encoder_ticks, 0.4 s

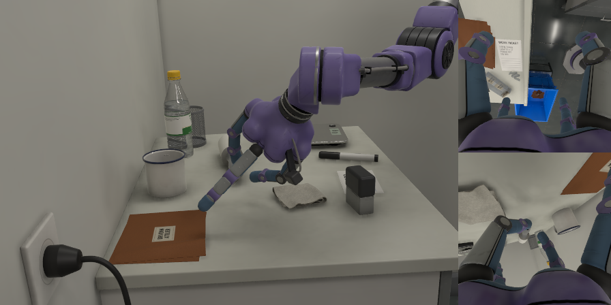R joints 44 3 53 3 -128 119, 686 -469 73, -14 -68 -72, 18 -74 65, 24, tips 0 -22 179, 146 0 158, 0 22 179, -146 0 158. L joints 55 0 61 111 158 -158, 737 258 187, 0 0 -100, 0 -100 0, 195, tips 0 110 179, 110 0 179, 0 -110 179, -110 0 179. Camera 1394 99 408, -72 -62 -32, -64 77 -6
2551,2079,2653,2087,596,3397,24,0,-22,179,146,0,158,0,22,179,-146,0,158,2677,2048,2744,3317,3842,245,195,0,110,179,110,0,179,0,-110,179,-110,0,179

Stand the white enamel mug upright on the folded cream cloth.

2585,2064,2547,1993,626,3472,24,0,-22,179,146,0,158,0,22,179,-145,0,158,2677,2048,2743,3318,3842,246,195,0,110,179,110,0,179,0,-110,179,-110,0,179
